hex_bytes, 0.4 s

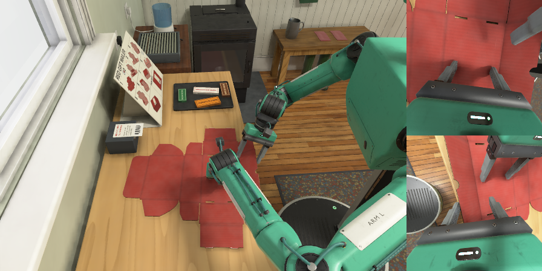R 162 778 669, -34 88 -33, -94 -34 5, 70. L 63 815 606, 3 90 44, 100 0 -8, 80. Base. Camera 836, -1 70 71, 100 1 0

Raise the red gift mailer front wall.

80281F7FD87E7FC828B948008047FA7F88067FC3AB800800800
